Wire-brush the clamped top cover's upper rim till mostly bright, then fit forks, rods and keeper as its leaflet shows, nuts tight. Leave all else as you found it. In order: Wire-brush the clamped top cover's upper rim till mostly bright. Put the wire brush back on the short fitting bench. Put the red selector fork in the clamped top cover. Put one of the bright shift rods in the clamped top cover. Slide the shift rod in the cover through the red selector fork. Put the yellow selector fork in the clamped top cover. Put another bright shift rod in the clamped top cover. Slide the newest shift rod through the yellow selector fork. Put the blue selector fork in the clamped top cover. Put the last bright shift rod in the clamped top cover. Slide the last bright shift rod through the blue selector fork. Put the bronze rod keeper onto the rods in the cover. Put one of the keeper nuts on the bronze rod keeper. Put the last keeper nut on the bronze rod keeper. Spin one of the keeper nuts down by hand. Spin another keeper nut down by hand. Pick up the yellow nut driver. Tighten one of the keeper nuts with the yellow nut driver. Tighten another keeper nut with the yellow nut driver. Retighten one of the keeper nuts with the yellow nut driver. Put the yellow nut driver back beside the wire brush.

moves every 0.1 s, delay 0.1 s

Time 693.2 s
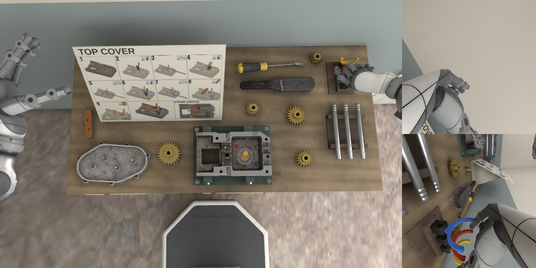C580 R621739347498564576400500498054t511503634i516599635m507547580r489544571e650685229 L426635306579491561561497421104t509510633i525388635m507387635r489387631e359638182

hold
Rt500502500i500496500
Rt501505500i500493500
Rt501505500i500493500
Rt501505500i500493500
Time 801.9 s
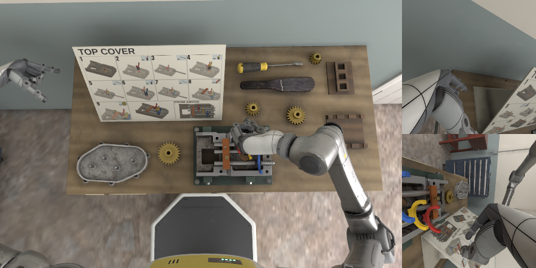C580 R527715296473562573406501465006t516535634i517567636m507547580r489544571e613720214 L383723330582550473501451413073t509509633i517389635m507453580r489456571e353655239

hold
hold
hold
hold
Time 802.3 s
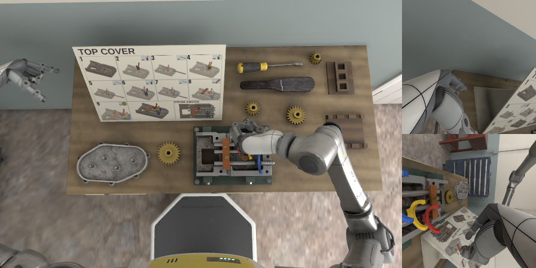C580 R527715296473562574406501465006t516535634i517567636m507547580r489544571e613720214 L383722329582550473501451413073t509509633i517389635m507453580r489456571e353655239

Lm499500502
Li503499500m499499515r500501506
Lt500501500i506499500m498487536r500500528
Li507499500m499455549r498472554
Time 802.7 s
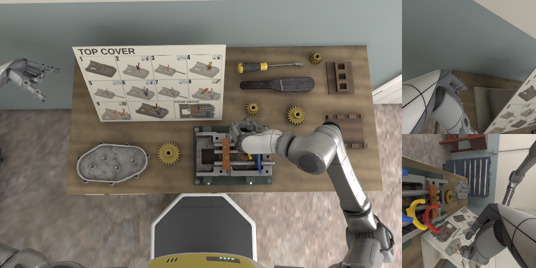C580 R527715296473562573406501465006t516535634i517567636m507547580r489544571e613720214 L383723330582550473501451413073t509509633i518388635m506453590r489458575e353655239

Li505499500m500440538r499441552
Lm502451517r500433528
Lm501476502
Lm501491499r501482498
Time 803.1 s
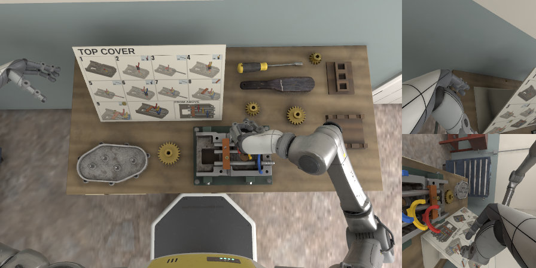C580 R527715296473562573406501465006t516535634i517567636m507547580r489544571e613720214 L383723330582550473501451413104t509510633i524388635m506392636r488396633e353655239

Lt500498501m500499500r500498499
Lt501494501i500504501m500505500r500505500
Lt501491501i500507501m500509500r500509500
Lt502490500i500510500m500510500r500510500
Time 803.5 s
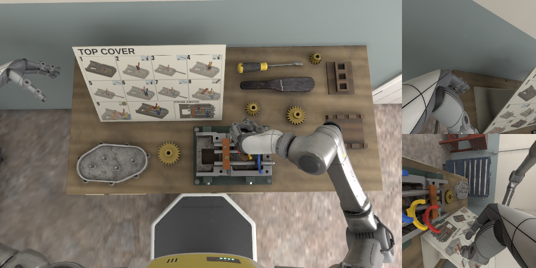C580 R527715296473562574406501465006t516535634i517567636m507547580r489544571e613720214 L383723330582550473501451413100t509507634i524390636m506392635r488392631e353655239

Lt501493500i500510500m500510500r500510500
Li500510500m500511500r500510500
Lt500498499i500510500m500511500r500510500
Lt501494500i500510500m500511500r500511500
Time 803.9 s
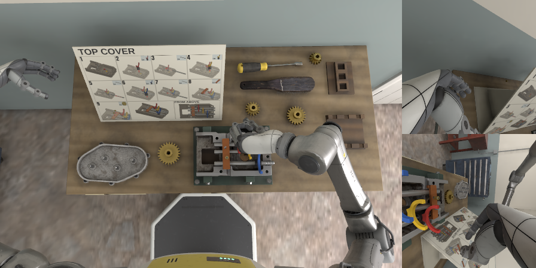C580 R527715296473562573406501465006t516535634i517567636m507547580r489544571e613720214 L383723330582550473501451413077t511498634i524404636m506405635r489405631e353655239

Lt501491500i500510500m500511500r500511500
Lt502490500i500510500m500511500r500511500
Lt502490500i500510500m500511500r500511500
Lt502490500i500510500m500505500r500505500
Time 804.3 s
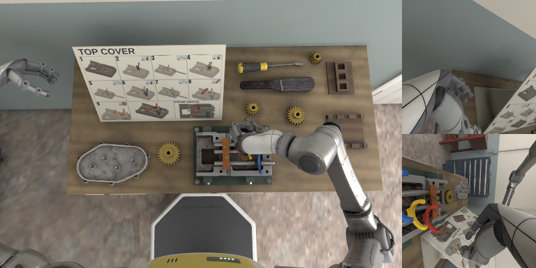C580 R527715296473562573406501465006t516535634i517567636m507547580r489544571e613720214 L383723330582550473501451413054t512488634i524417636m506420635r489419631e353655239

Lt502490500i500506500m500505500r500505500
Lt502489500i500505500
Lt500498499i500504499
Lt500492498i500507498m500504499
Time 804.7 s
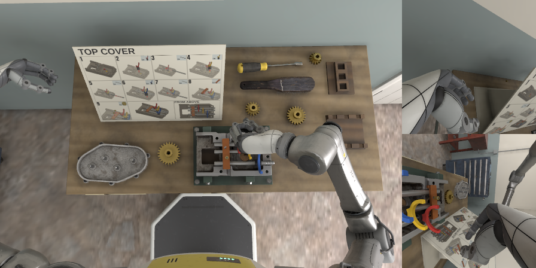C580 R527715296473562573406501465006t516535634i517567636m507547580r489544571e613720214 L383723330582550473501451413034t514475634i524426636m506426635r489425631e353655239

Lt500499500i501500500m500501500
Li500499500
Lt500493499i500503499m500501499
L508498499t500500501i500499500m500499500
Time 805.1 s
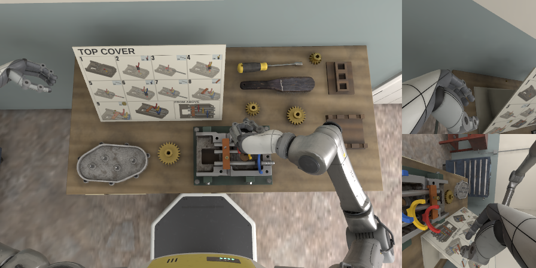C580 R527715296473562573406501465006t516535634i517567636m507547580r489544571e613720214 L383723330582550473501451413030t515473634i525428635m506427635r489426631e353655239

L518498500t500500501
L526498500
L530498500
L532499500
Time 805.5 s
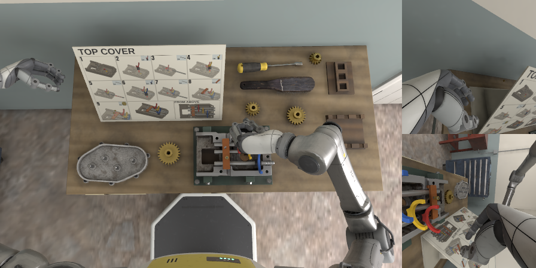C580 R527715296473562573406501465006t516535634i517567636m507547580r489544571e613720214 L390722330582550473501451413029t515472635i525427635m506427635r489426631e353654238

L532498501
L530498501
L528498500
L525499499e502498505
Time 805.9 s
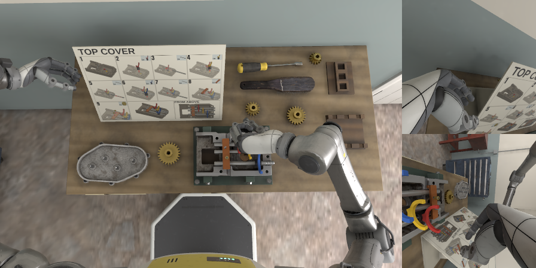C580 R527715296473562573406501465006t516535634i517567636m507547580r489544571e613720214 L403722331582550473501451413029t515472635i525427635m506427635r489426631e353654239

L522499499e502497506
L520499499
L520498500
L519498500
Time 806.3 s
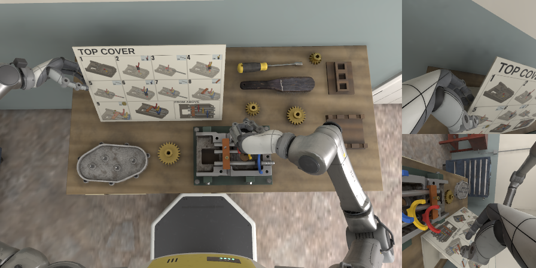C580 R527715296473562573406501465006t516535634i517567636m507547580r489544571e613720214 L412722331582550473501451413029t515472635i525427635m506427635r489426631e353653240

L518499499
L512499499
hold
L502499499
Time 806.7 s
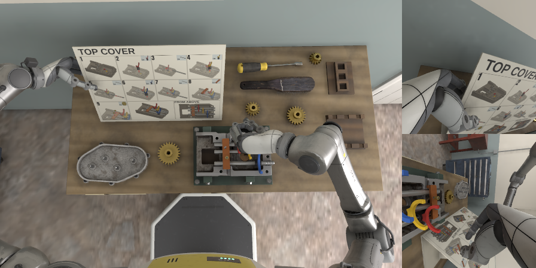C580 R527715296473562573406501465006t516535634i517567636m507547580r489544571e613720214 L417722331582550473501451413029t515472635i525427635m506427635r489426631e354653242

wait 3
Lt501497500i500501500m500502500r500502500
Lt501494500i500504500m500505500r500505500
Lt501494500r500505500
Lt501495500i500504500m500505500r500505500
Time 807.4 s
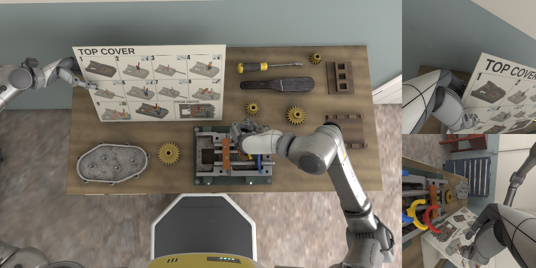C580 R527715296473562573406501465006t516535634i517567636m507547580r489544571e613720214 L418722331582550473501451413023t515468635i525429635m506430635r489429631e354653242

Lt501495500i500504500m500505500r500505500
Lt501495500i500504500m500505500r500505500
Lt501495500i500504500m500505500r500505500
Lt501495500i500504500m500505500r500505500
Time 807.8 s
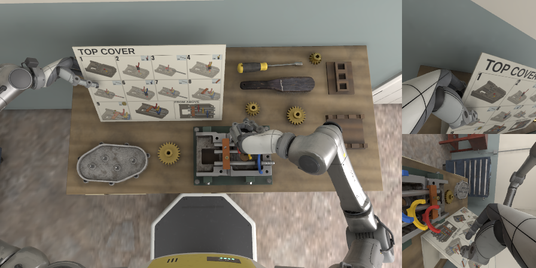C580 R527715296473562573406501465006t516535634i517567636m507547580r489544571e613720214 L418722331582550473501451413011t516462635i525434635m506436635r489435631e354653242

Lt501495500i500504500m500505500r500505500
Lt501495500i500504500m500505500r500505500
Lt500499500i500505500m500505500r500505500
Lt500500499i500505500m500500499r500504500
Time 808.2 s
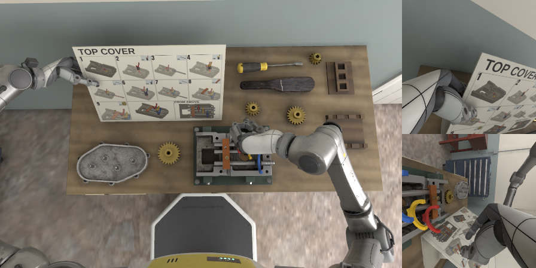C580 R527715296473562573406501465006t516535634i517567636m507547580r489544571e613720214 L418722331582550473501451413002t517458635i525439635m506441636r489441632e354653242

Li500505500m500500499r500501499
Lt501488496i499504498m500504498r500502499
Lt503473490i497511495m500509497r500504498
Lt505460480i496518490m499513494r500505498
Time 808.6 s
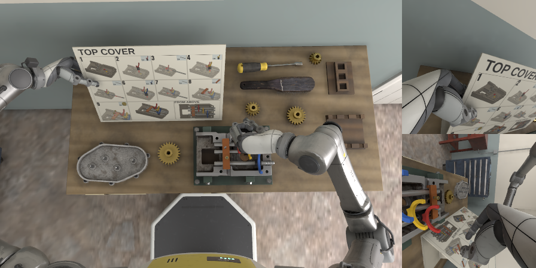C580 R527715296473562573406501465006t516535634i517567636m507547580r489544571e613720214 L418722331582550473501451413000t517458634i525443635m507443635r489443631e354653242

Lt506459477i496520489m499513493r500506497
Lt505460478m499514493r500507497
Lt505461478
Lt505461478
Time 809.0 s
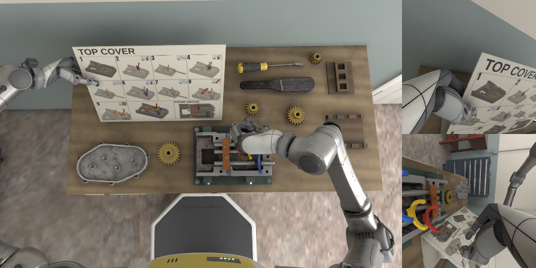C580 R527715296473562573406501465006t516535634i517567636m507547580r489544571e613720214 L418723331582550473501451413000t517456634i525443635m509443635r488443631e354653242

Lt505460478i495519490
L499498499t505460478
L492497499t505460478m496514492
L484496499t505460478
L477496498t505460478
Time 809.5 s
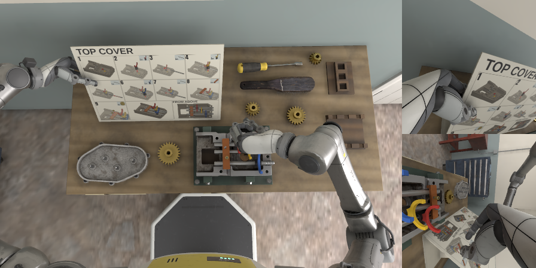C580 R527715296473562573406501465006t516535634i517567636m507547580r489544571e613720214 L415722331582550473501451413000t517456634i526443634m509443635r488443631e354653241

L472498498t505460478
L468498498t505460478
L466498498t505460478
L465498498t505460478
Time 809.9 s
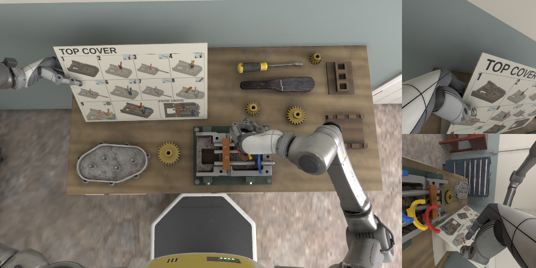C580 R527715296473562573406501465006t516535634i517567636m507547580r489544571e613720214 L403722331582550473501451413000t517456634i526443635m508443635r488443631e353653239

L465498499t506460478e501501501
L465499499t506460478e502501503
L465498499t506460478
L466498498t506460478
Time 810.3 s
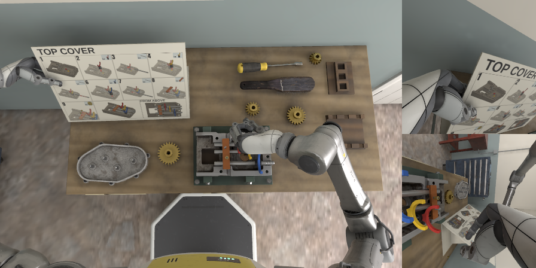C580 R527715296473562573406501465006t516535634i517567636m507547580r489544571e613720215 L388722330582550473501451413000t517456634i526443635m508443635r488443631e353654239

L466498498t506460478m497515492
L466499498t506460478
L465498499t506460478m496515491
L465499499t506460478
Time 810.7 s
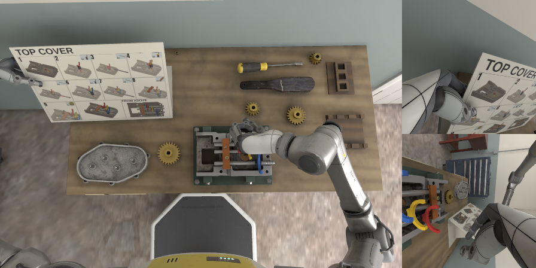C580 R527715296473562574406501465006t516535634i517567636m507547580r489544571e613720215 L373722330582550473501451413000t517456634i526443634m510444635r488444631e354656241

L467499499t506460478
L471499498t506460478
L477498498t506460478
L488498498t506460478
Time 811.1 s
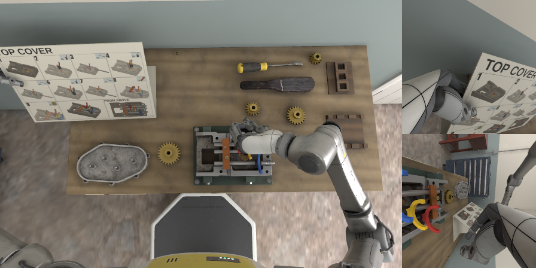C580 R527715296473562573406501465006t516535634i517567636m507547580r489544571e613720215 L359722330583550473501451413000t517456634i526443634m508443635r488444631e358659247

Lt506460478
Lt506460478
Lt506460478
Lt506460478m497516491
Lt506460478
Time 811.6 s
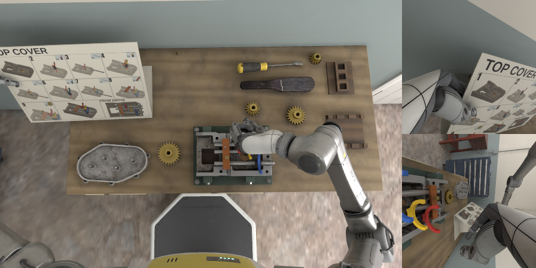C580 R527715296473562574406501465006t516535634i517567636m507547580r489544571e613720214 L357722330582550473501451413000t517456634i526443634m508443635r488444631e360660250

Lt506460478
Lt506460478
Lt506460478m498515491
Lt506460478
Lt506460478m497516491
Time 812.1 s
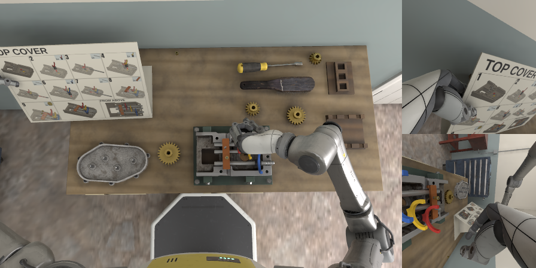C580 R527715296473562573406501465006t516535634i517567636m507547580r489544571e613720215 L357722330582550473501451413000t517456634i526443634m509444635r488444631e360660250

Lt506460478m496517490
R497502505t500499500 Lt506460478
R490507516500499500500 Lt506460478m497516490
R482512528499497500500 L502498499t506460478m500515491
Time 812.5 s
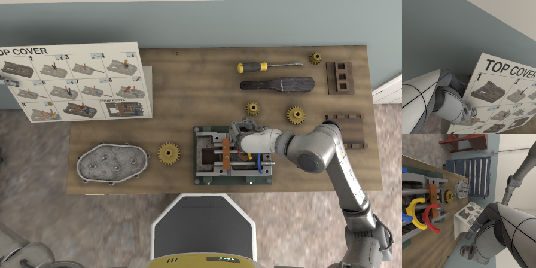C580 R526715297473562573406501465006t516535634i517567636m507547580r489544571e612720215 L357722330582550473501451413000t517456634i526443634m505444635r488444631e360660250

R476515536499496499500 Lt506460478
R474516540500496499500 Lt506460478
R473517541500497500500 Lt506460478
R473517540499497500500 Lt506460478
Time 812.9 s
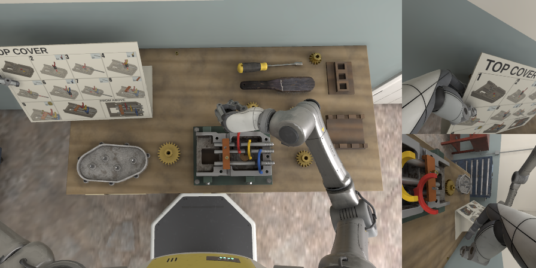C580 R515722314470563571408501460007t516534634i517567636m507547580r489544571e604721229 L357722330582550473501451413000t517456634i526443634m506444635r488444631e360660250

R473516540499496499500 Lt506460478
R473516540500496499500 Lt506460478
R473517541500497500500 Lt506460478
R473517541500497500500 Lt506460478i494520490
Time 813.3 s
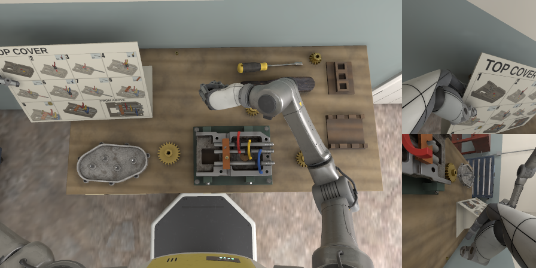C580 R503730331467565568411501455007t516534634i517567636m507547580r489544571e592720244 L357722330582550473501451413000t517456634i526443634m506444635r488444631e360659250

R473516541500497500500 Lt506460478
R473517541500496499500 Lt506460478
R473517541500496499500 Lt506461478r501506497
R473516541500497499500 Lt506461478
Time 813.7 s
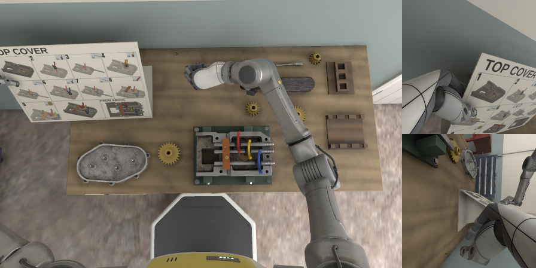C580 R491738348463566566414501450007t516534634i517567636m507547580r489544571e578716259 L357722330582550473501451413000t517456634i526443635m506444635r488444631e359659250

R473516541500497499500 Lt506461478
R475517539500497500500 Lt506461478r500505498
R477519535500498500500 Lt506461478
R484521524500499499500 Lt506461479
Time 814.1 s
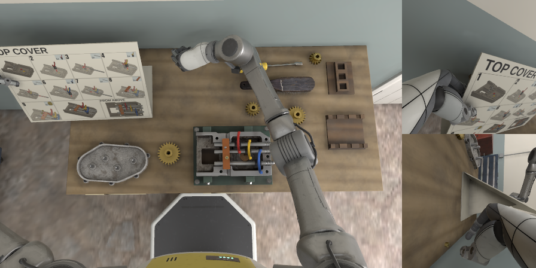C580 R481745364460567563416501446007t516534634i517567636m507547580r489544571e561706273 L357722330582550473501451413000t517456634i526443635m506444635r489444631e359659250

R492520512 Lt506461479
R498515503 Lt506461478
R501506499 Lt505461478
Lt505461478m500516490
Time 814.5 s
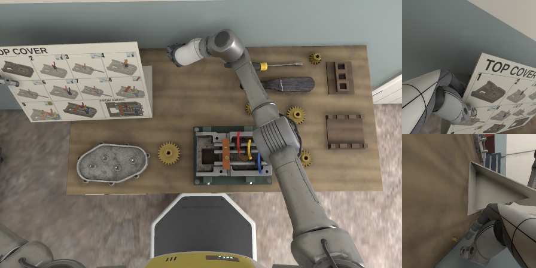C580 R476754371460567562417501444007t516534634i517567636m507547580r489544571e548697280 L357722330582550473501451413000t517456634i526443635m506444635r489444631e359659249

Lt505461478
R501499498 Lt505461479
Lt505461478m501515491
Lt505461478
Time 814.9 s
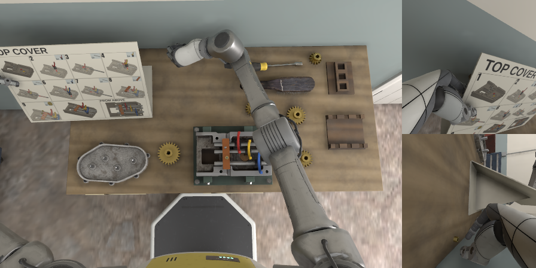C580 R476754371460567563417502445007t516534634i517567636m507547580r489544571e548697280 L357722330582550473501451413000t517456634i526443635m504444635r489444631e359659250

R502498497 Lt505461479
Lt505461478m499516490
Lt505461478
Lt505461478
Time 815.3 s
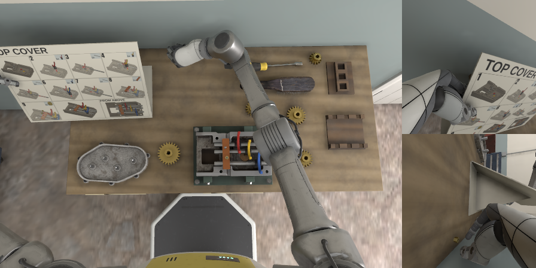C580 R476754371460567563417502445007t516534634i517567636m507547580r489544571e548698279 L357722330582550473501451413000t517456634i526443635m506444635r489444631e359659250

Lt505461478
R501499498 Lt505461479
R501504498 Lt505461479
R501508498 Lt505461478
R501509497500501500500 Lt505461478
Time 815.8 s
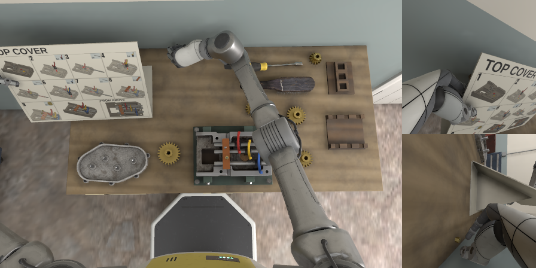C580 R476755371460567563417502445007t516534634i517567636m507547580r489544571e548697280 L357722330582550473501451413000t517456634i526443635m505444635r489444631e359659250

R501507497 Lt505461478
R501505497 Lt505461478
R501503498 Lt505461478
Lt504461478
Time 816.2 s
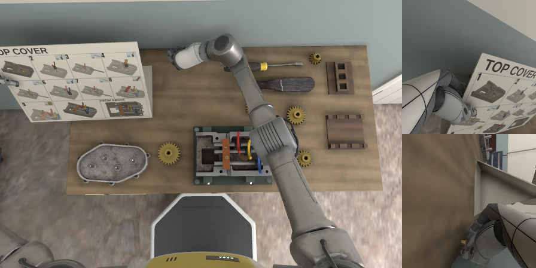C580 R476759371461567563416502445007t516534634i517567636m507547580r489544571e546697280 L357722330582550473501451413000t517456634i526443635m505444635r489444631e359659250

Lt504461478
Lt504461478i495520489
Lt504461478
Rt500502500i500498500 Lt504461478
Rt501505500i501495500 Lt504461479i496520490
Rt501505500 Lt504461479
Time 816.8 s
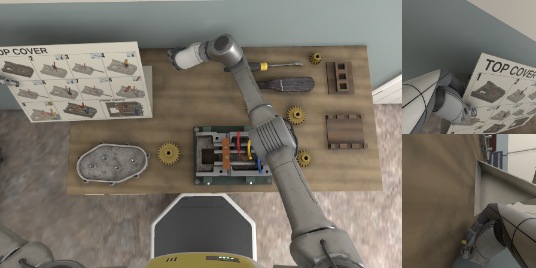C580 R476759371460567563416502445006t516535634i517566636m507547580r489544571e545696280 L357722330582550473501451413000t517456634i524443634m505444635r489444631e359659250

Rt501505500i501494500 Lt504461479
Rt501504500i501493500 Lt504461479
Rt501504500i501492499 Lt504461479
Rt500503499i501494498 Lt504461479
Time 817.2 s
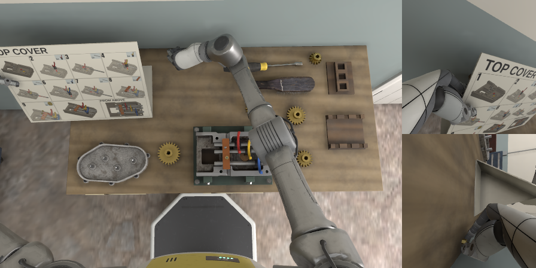C580 R476759370460567563416502445000t517539635i517563637m507547580r489544571e545696280 L357722330582550473501451413000t517456634i525443635m505444635r489444631e359659250

Rt500504498i501493497m500500497r500500497 Lt503461479
Lt503461479
Ri501494498m500500496r500500497 L502498498t503461479
Rt500504499m500500497r500501497 Lt503461479
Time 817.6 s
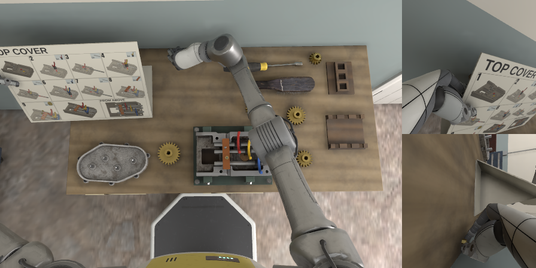C580 R476759371460567563416502445000t517540634i517562636m507547577r489544568e545696280 L357722330582550473501451413000t517456634i525443635m505444635r489444631e359659250

Lt503461479
Lt503461479m500517490
R502498498 Lt503461479
R502493498 Lt503461479
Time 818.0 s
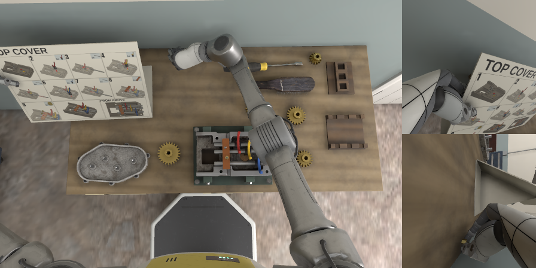C580 R476759371460567563416502445000t517540634i517562636m507547575r489545566e545696280 L357722330582550473501451413000t517456634i525443635m506444635r489444631e359659250

R502485497 Lt503461479
R502475494 Lt503461479
R502468488e516511492 Lt503461479
R502460478 Lt503461479
